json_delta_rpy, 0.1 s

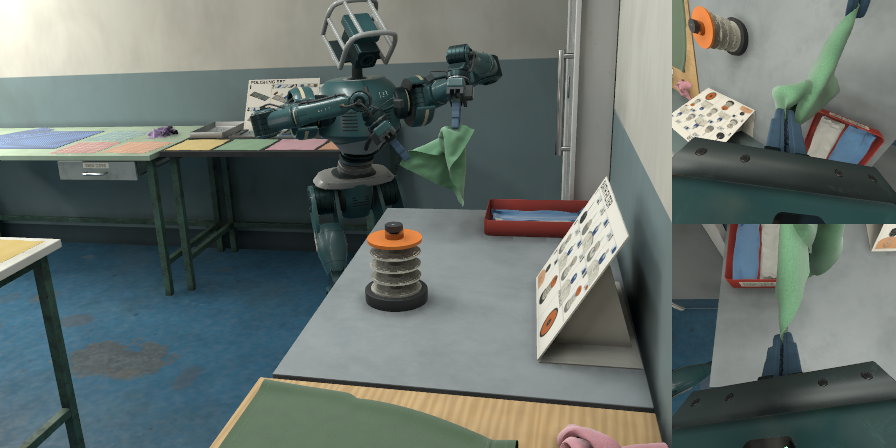R 514 -7 236, 30 53 -80, 93 -34 13, 2. L 610 112 331, 42 -25 -87, -75 45 -49, 3. Base. Camera 2468 -714 712, -92 23 -31, 26 96 -6

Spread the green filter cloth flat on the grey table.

{"right": {"position": {"x": -0.5, "y": -2.5, "z": 6.3}, "rotation": {"roll": -2.9, "pitch": 0.0, "yaw": -1.5}, "grip": 0.03}, "left": {"position": {"x": -0.3, "y": 1.0, "z": -1.4}, "rotation": {"roll": 0.4, "pitch": 0.5, "yaw": 0.0}, "grip": 0.03}}
